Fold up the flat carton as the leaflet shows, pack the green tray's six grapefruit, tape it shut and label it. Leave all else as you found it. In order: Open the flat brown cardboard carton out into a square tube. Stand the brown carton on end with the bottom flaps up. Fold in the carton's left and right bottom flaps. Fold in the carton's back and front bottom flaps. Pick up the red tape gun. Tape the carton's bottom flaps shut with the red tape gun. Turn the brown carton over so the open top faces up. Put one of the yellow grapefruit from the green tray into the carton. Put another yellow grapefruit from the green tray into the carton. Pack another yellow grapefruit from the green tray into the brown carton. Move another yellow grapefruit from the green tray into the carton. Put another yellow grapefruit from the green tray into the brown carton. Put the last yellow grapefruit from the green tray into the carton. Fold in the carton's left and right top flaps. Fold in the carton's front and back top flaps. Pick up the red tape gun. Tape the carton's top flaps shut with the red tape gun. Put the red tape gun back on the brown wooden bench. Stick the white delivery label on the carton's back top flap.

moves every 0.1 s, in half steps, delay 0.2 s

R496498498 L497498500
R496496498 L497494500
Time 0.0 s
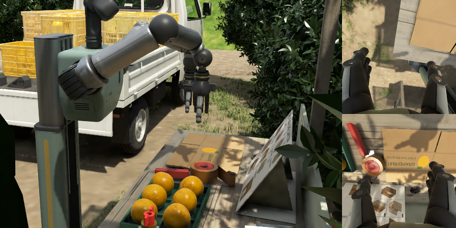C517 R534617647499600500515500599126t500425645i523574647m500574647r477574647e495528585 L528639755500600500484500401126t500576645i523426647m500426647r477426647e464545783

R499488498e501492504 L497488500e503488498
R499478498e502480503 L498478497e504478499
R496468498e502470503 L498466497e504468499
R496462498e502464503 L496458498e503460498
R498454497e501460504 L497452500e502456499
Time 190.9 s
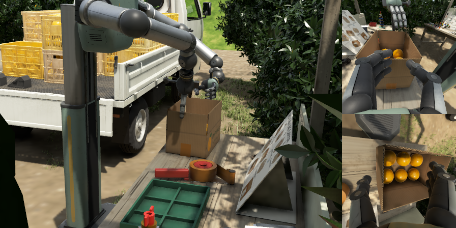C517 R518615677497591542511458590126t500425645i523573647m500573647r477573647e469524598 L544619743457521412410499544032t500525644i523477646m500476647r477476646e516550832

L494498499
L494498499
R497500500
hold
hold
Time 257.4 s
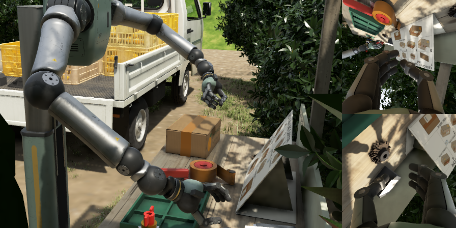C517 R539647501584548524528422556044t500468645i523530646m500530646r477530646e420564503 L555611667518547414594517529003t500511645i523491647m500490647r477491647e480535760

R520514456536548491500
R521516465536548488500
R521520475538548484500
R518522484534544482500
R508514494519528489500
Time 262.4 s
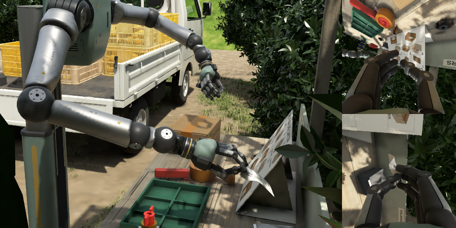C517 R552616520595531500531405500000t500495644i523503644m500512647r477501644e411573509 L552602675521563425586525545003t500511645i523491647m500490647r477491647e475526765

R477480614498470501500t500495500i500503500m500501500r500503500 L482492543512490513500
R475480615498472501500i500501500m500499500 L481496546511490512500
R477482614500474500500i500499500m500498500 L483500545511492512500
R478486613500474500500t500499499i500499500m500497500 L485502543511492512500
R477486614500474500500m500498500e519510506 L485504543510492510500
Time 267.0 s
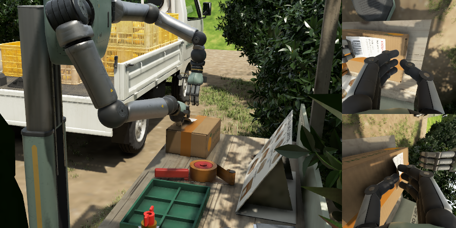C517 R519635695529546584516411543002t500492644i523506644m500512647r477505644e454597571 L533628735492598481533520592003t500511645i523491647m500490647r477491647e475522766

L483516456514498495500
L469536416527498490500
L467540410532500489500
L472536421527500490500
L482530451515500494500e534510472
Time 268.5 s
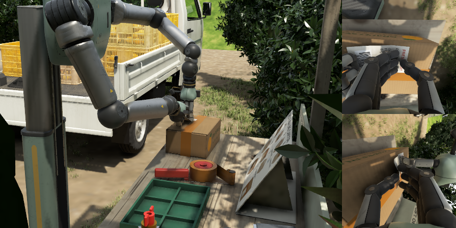C517 R519635694529546584516411543002t500492644i523506644m500512647r477505644e454597571 L526641716501600504533496594002t500511645i523492646m500491646r477491646e484528758

R499496498t500492500i500506501m500503500r500507501
R499494498t500486501i500511502m500507500r500512502 L497508500t500501500
Rt500482500i500514502m500510500r500515502 Li500497502r500498501
R499496498t500480499i500515501m500511499r500514501
R499496498t500479499i500514501m500512500r500513501 Lm500498502r500497501
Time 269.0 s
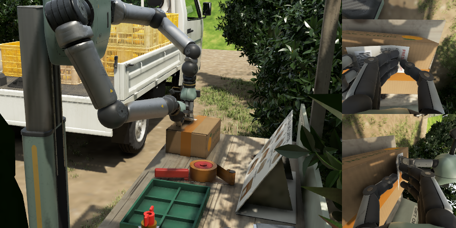C517 R519635695529546584516411543015t500483644i523513646m500516647r477513646e454597571 L526641716501600504533496594002t500511645i523491646m500491646r477491646e484528758

R498496494t500480498i500513500m500512500r500513500 Li500496502
R492494479t500481497i500512500m500512500r500513500 Lm500497502
R485496459t500480497i500512500m500512500r500512500
R482496449t500478498i500512500m500511500r500511500 Li500496502
R483498450t500480499m500508500r500508500
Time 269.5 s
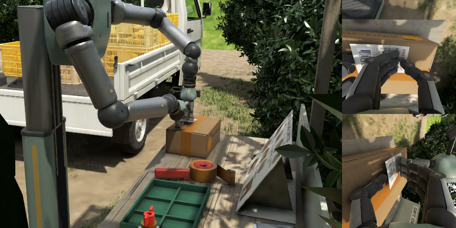C517 R518633693529546584516411543055t500461642i523533647m500533647r477533647e452598568 L526641716501600504533496594003t500511645i523491646m500491646r477491646e484528758

R484496455t500483500 Li500495502
R484492455502500499500 Lm500496502
R485480459508500497500t500489501 Li500494502r500497502
R486468461510500497500t500493501 Lt500499500
R488460464512500496500t500502502 Lm500495502
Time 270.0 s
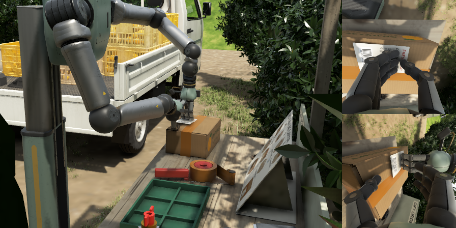C517 R514630681530544585515410542078t500447642i523543647m500543647r477543647e447598556 L526641716501600504533496594002t500511645i523492646m500491646r477491646e484528758

R488458464512500496500t500511502 L497506500
R485460459509500499500t500512502 L496496495t500501500
R482462451t500510501 L493484488t500501500i500494502
R482460449e489478448 L486484463i500497501r500499500
R479460448 L479492444i500502499m500502499r500501499
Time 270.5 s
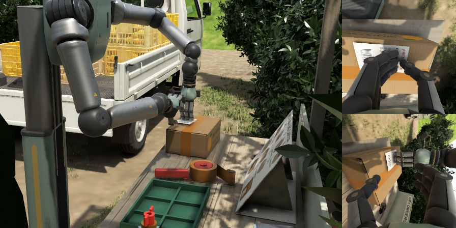C517 R510619670531536588513407534074t500451645i523543647m500543647r477543647e441596545 L526640715501600504534496594005t500511645i523488648m500488648r477489648e484527758

R479460448 L481510454i500504499m500503499r500502499
R482464451 L489522478i500504499
R489478471 L496516495m500502499
hold
hold
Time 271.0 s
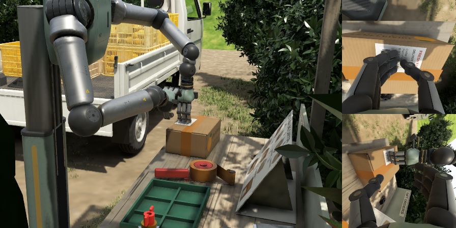C517 R506609657531536588513407534070t500455645i523543647m500543647r477543647e438590533 L522641706501600504534496594003t500512645i523491646m500491646r477492646e487529755

L500506503
L497496500m500498501r500498501
L496484491t500499501
L487482465m500499500
L479492444
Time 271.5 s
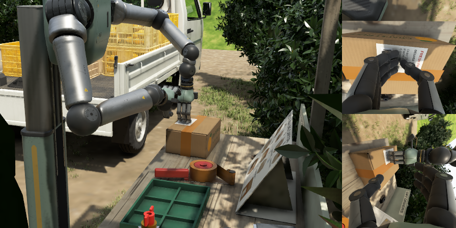C517 R506609657531536588513407533070t500455645i523543647m500543647r477543647e438590533 L522640706501600504533496594003t500512645i523491647m500491647r477491647e488529755

L481510454
L492522479
L498516494t500500499
hold
L498510501
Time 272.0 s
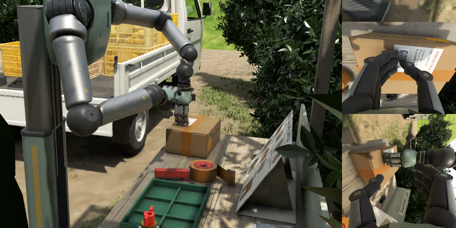C517 R506609657531536588513407533070t500455645i523543647m500543647r477543647e438590533 L519641697501600504533496594003t500511645i523491646m500490646r477491647e491531750

Lr500499500
Lm500500501
hold
R497498500 L498502501t500502500i500496501m500497501r500496501
R492490496 L498470507t500506500i500491501m500493501r500491501
R485480493 L496434515497500500500t500510500i500486501m500487501r500487501
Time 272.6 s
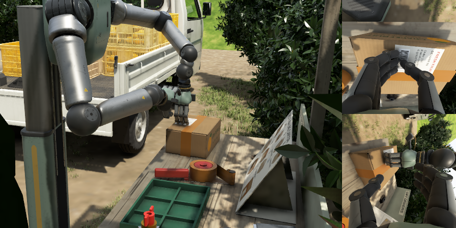C517 R505609657531536588513407533070t500455645i523543647m500543647r477543647e438590533 L519641697501600504534496594003t500512645i523491646m500491646r477491646e491531750

R480474493 L496414535493500500500t500511500i500488500m500488500r500488500e460454547
R479476491 L490416557488500504500t500512500i500490500m500489500r500490500e441452558
R481476491 L488418568486500505500t500512500i500490500m500490500r500491500
R484476492 L489422570486500505500t500512500i500490500m500489500r500490500
R484478492 L492424570488500507500t500512500i500489500m500489500r500489500
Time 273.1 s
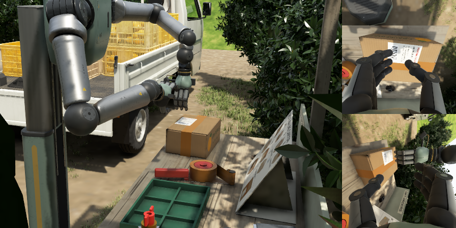C517 R501603655531536588513407534070t500455645i523543647m500543647r477543647e436589529 L518620708499600496533504594034t500526645i523475647m500475647r477475647e478520764

R487480492502500499500 L492428563489500505500t500512500i500489500m500489500r500488500
R490486493 L494452539492500503500t500512500i500489500m500489500r500489500
hold
hold
hold
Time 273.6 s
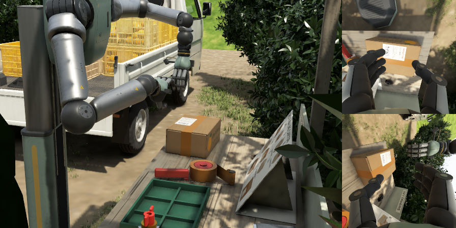C517 R499599654531535588512406533070t500455645i523543647m500543647r477543647e435587527 L516606721495599487533514593066t500542645i523459647m500459647r477459647e464516772

hold
R497498500
hold
R496498501
hold
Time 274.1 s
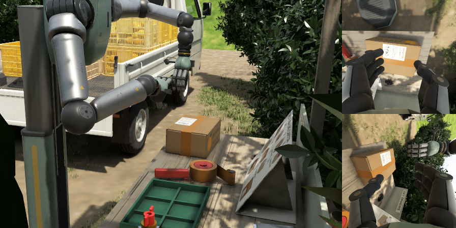C517 R499599654531535588512406533070t500455645i523543647m500543647r477543647e435587527 L517606721495599487533514593069t500544645i523458647m500457647r477458647e464516772

hold
hold
R498498497
hold
hold
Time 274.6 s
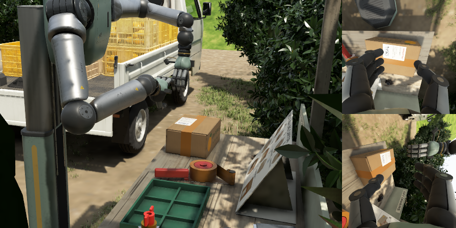C517 R499599654531535588512406533070t500455645i523543647m500543647r477543647e435588527 L517606721495599487533514593069t500544645i523458647m500457647r477458647e464516772

hold
hold
hold
hold
hold
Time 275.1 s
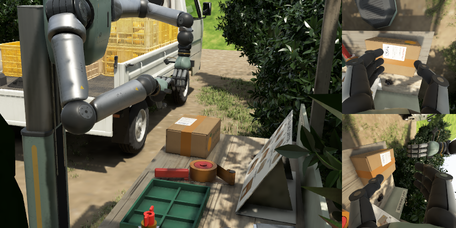C517 R499599654531535588512406533070t500455645i523543647m500543647r477543647e435588527 L517606721495599487533514593069t500544645i523458647m500457647r477458647e464516772

done
